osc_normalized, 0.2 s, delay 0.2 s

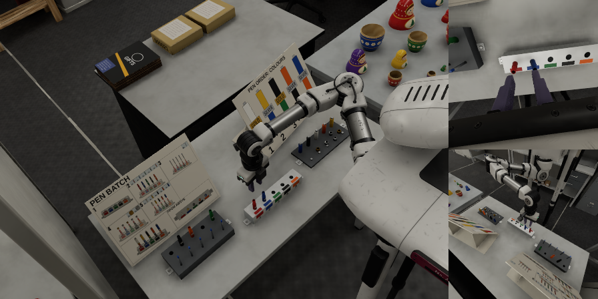R 604 127 165, 0 0 -100, 8 -100 0, 30. Base. Camera -41 640 1362, 54 -35 -77, -66 -74 -13

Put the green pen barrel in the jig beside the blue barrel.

[0.115, 0.257, 0.010, 0.000, 0.000, 0.000, 0.46, 0.000, 0.000, 0.000]
